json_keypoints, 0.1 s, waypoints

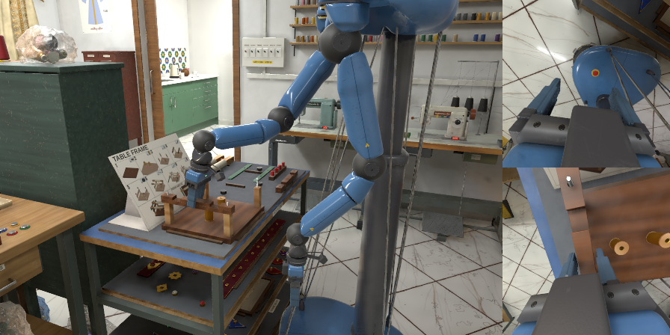R 535 160 916, 20 -5 -98, -25 -97 0, 37. L 176 216 623, 0 0 -100, 0 -100 0, 94. Base. Camera 154 1357 1436, 14 -94 -30, -99 -15 0
{"right": {"points": [510.8, 166.1, 1033.8, 541.9, 187.5, 916.3, 527.4, 132.0, 916.4]}, "left": {"points": [175.5, 216.5, 742.8, 175.7, 159.2, 622.9, 176.0, 273.2, 622.7]}, "base": [0.0, 0.0, 0.000]}

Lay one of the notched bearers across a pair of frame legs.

{"right": {"points": [511.0, 166.2, 1033.0, 542.9, 189.9, 915.5, 527.1, 129.4, 915.7]}, "left": {"points": [175.2, 216.4, 743.2, 175.5, 159.2, 623.3, 175.7, 273.2, 623.1]}, "base": [0.3, 0.2, 0.001]}
